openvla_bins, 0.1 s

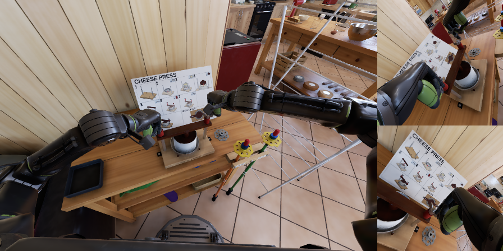R 93 -55 567, -6 49 87, -35 -83 44, 0, tips 21 44 80, 18 43 123, 6 43 75, -10 40 66, -22 39 59. L -115 24 504, 10 50 86, -42 81 -42, 0, tips 21 -44 80, 17 -48 124, 6 -44 75, -10 -40 66, -22 -39 60. Base. Head 2 49. Camera 603, 0 -66 -75

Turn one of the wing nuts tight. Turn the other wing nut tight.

129 123 122 128 128 128 0 128 128 128 128 128 128 128 128 128 128 128 128 128 128 128 128 123 121 128 128 128 0 128 128 128 128 129 128 128 128 128 128 128 128 128 128 128 128 128 128 128 128
